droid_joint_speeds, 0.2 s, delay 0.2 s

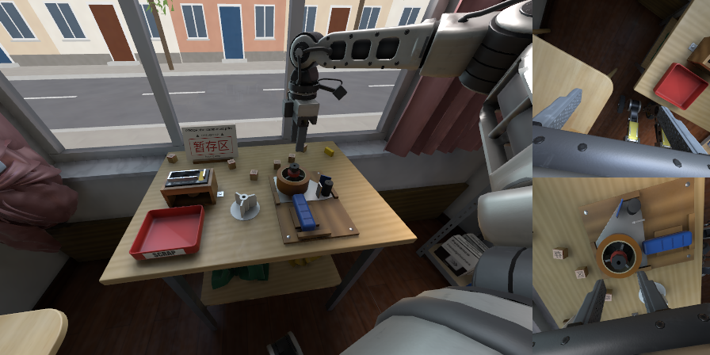R joints 124 49 -123 87 -68 85 139, 485 -302 182, 0 0 -100, -95 30 0, 46. L joints 131 46 -119 80 117 -97 29, 480 302 272, 0 0 -100, 0 -100 0, 110. Torso joints 343. Base. Head -25 40. Camera 117 -36 425, 70 -32 -64, -42 -91 0

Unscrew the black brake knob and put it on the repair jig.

[-0.01, 0.00, 0.00, -0.01, 0.00, 0.00, 0.01, 0.58, 0.00, 0.00, 0.00, 0.00, 0.00, 0.00, 0.00, 0.00, 0.000, 0.000, 0.000, 0.00, 0.00, 0.00]
